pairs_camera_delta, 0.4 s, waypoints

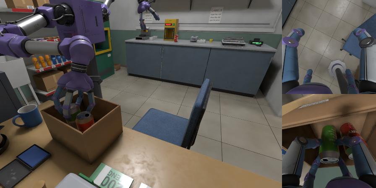R -297 79 585, -23 95 21, 9 23 -97, 63, tips 0 -41 178, 42 0 179, 0 42 179, -42 0 178. L 85 -690 1297, 44 78 44, 65 7 -76, 195, tips 0 110 179, 110 0 179, 0 -110 179, -110 0 179. Camera 1283, -1 -88 -48

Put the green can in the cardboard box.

R: position x=+0 y=+9 z=+6 rotation rx=-0.2 ry=-0.1 rz=-0.1 grip=+2 thumb thumb_x=+0 thumb_y=-2 thumb_z=+0 index index_x=+3 index_y=+0 index_z=+0 middle middle_x=+0 middle_y=+2 middle_z=+0 ring ring_x=-2 ring_y=+0 ring_z=+0 | L: position x=+0 y=+0 z=+0
